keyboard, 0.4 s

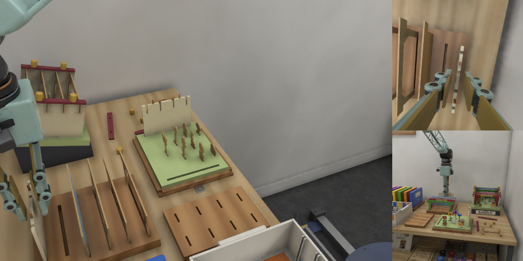R -312 521 470, 0 100 0, -92 0 -40, 25. Base. Camera 639, 0 59 81, 100 -1 0

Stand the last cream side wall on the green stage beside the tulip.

> a1 x25
